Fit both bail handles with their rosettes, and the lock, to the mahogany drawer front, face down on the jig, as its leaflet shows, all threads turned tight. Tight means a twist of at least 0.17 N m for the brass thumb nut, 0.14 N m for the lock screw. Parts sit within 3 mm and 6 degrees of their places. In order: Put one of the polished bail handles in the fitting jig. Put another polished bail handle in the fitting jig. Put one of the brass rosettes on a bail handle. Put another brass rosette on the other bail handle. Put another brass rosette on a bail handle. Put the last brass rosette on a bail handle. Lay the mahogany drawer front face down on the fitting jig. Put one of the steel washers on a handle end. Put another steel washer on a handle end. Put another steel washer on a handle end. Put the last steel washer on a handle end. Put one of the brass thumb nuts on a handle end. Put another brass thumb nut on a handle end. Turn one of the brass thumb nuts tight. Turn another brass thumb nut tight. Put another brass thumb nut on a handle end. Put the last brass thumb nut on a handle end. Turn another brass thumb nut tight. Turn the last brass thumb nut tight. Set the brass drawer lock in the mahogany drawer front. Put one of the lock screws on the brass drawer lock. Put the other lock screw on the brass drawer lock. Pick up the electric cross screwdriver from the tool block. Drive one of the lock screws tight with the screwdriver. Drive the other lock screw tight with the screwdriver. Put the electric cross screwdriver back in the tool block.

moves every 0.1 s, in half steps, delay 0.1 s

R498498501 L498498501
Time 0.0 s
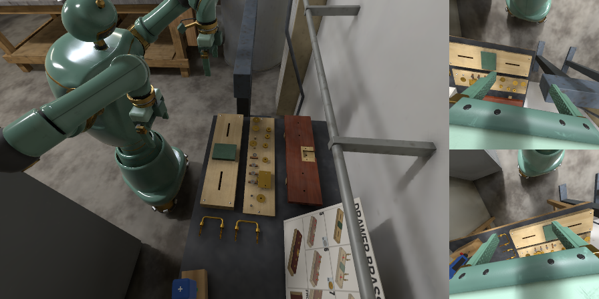C554 R440625360500600501520499598110e386580312 L481616431500600499520501598110e459579498

R498494501 L498494501e503504498
R498482501e504500495 L496480500e499494498
R496466500499500498500e506494494 L496466500499500498500e487468498
R496454500e503480498 L496454500e476446497
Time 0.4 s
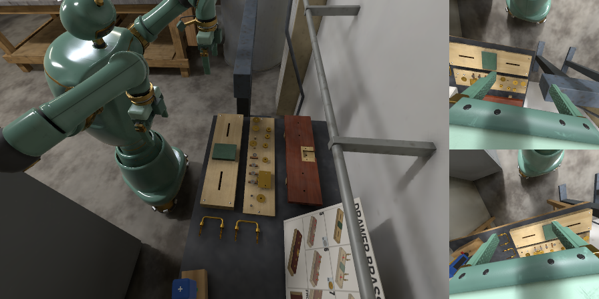C554 R440623360501600501520499598110e386579311 L481613431500600499520501598110e459579497

R495448503e501470502 L494446501e474440494
R498454501e499468503 L497454502e478450494
R500462500e497468504 L501462502e484458495
R500464500e497468504 L503462501e485460494
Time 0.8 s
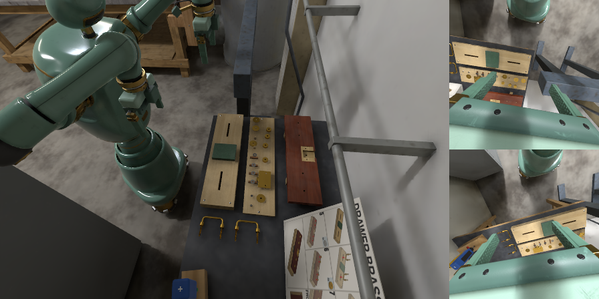C554 R439612360501600500520500598110e387573312 L480602431501600499520501598110e454567496

R500460500e497466504 L500460500e487460493
R498458501e497464504 L497460499e487460493
R498460501e497464504 L500460500e487460493
R500462500e497464504 L501462502e487462493
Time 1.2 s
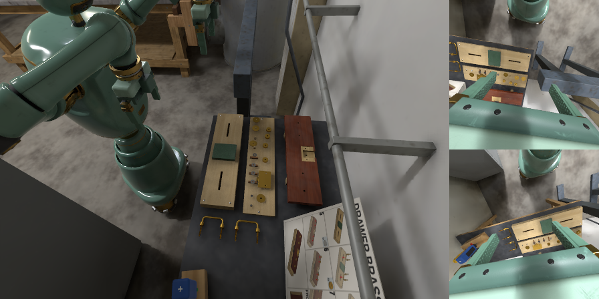C554 R439603360501600500520499598110e386566313 L480593431501600499520501598110e451558495

R503466501e497468504 L501466502e490466494
R503470501e501472502 L500470500500500500500e492470493
R500478500e500476500 L502478499e495474496
R500490500500500500500e502488499 L502492499
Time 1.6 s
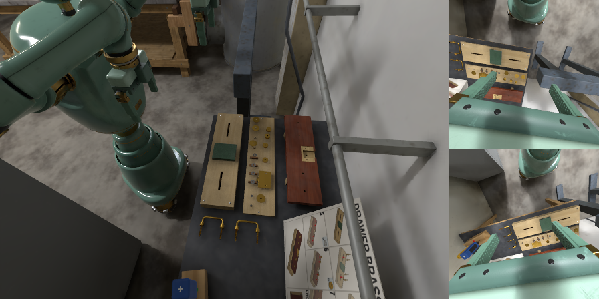C554 R439596360501600500520500598110e386559313 L481586431500600499520501598110e449550494

hold
hold
R500498500 L500496500500500500500
hold
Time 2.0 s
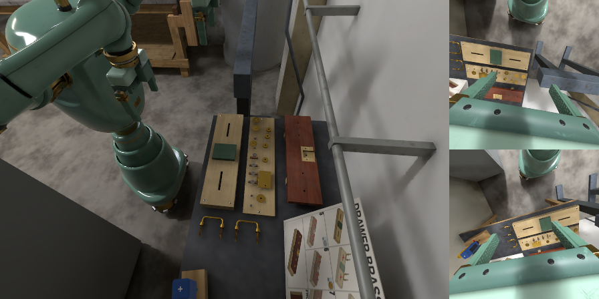C554 R440596360501600500520500598110e386557313 L481587431500600499520501598110e449549494

hold
B502497501
B506492502
B510486503
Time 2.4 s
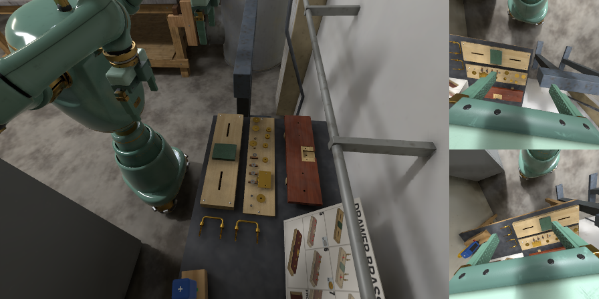C554 R440596360501600500520500598110e387557313 L481586431500600499520501598110e449548493

B514481504
B517477505
L500500500 B519473505
B522470506
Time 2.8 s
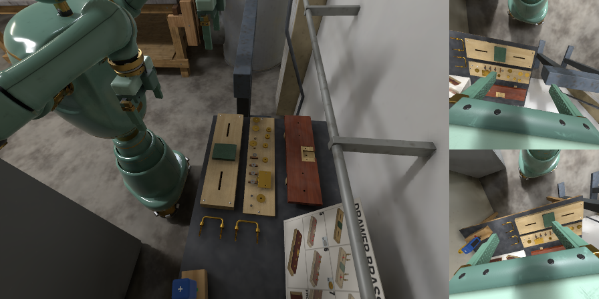C554 R445596351501600500519500598110e392557304 L485586423500600499519501598110e452548485

B523468507
B524467507
B525467507
B524467507
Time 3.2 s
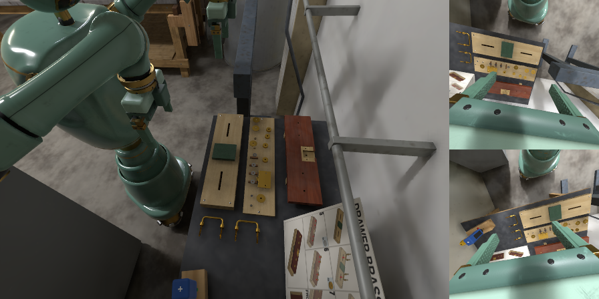C554 R454596338501600500517500599110e402557290 L493586410500600499517501599110e458549472

B522469506
B521472506
B518475505
B515479504
